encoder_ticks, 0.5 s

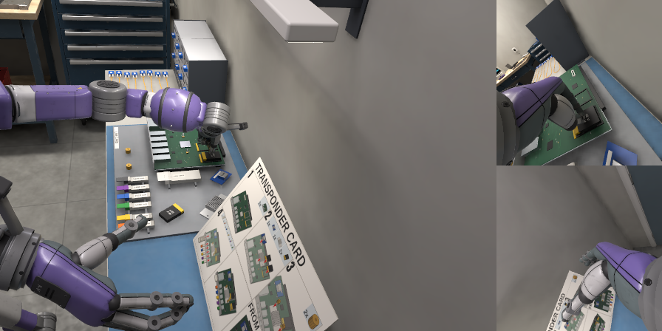R joints 38 74 41 139 -115 95 -42, 417 -356 414, 86 43 -26, 35 -89 -30, 96, tips 15 -12 123, 21 106 124, 4 106 125, -13 107 122. L joints 102 26 -78 47 42 -100 110, 639 339 52, 1 2 -100, 3 -100 -2, 0, tips 16 -44 121, 17 -54 123, 6 -44 70, -10 -40 62. Torso joints 441. Base. Camera 397 -670 815, 28 74 -61, 96 -27 11
2478,2893,2513,3631,739,3130,1564,96,15,-12,123,21,106,124,4,106,125,-13,107,122,3210,2346,1159,2588,2524,908,3301,0,16,-44,121,17,-54,123,6,-44,70,-10,-40,62,441,0,0,2048

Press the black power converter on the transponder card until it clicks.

2480,2901,2508,3626,740,3124,1568,96,15,-12,123,21,106,124,4,106,125,-13,107,122,3205,2338,1162,2577,2530,914,3293,0,16,-49,119,18,-46,120,6,-44,65,-10,-41,57,439,0,0,2047
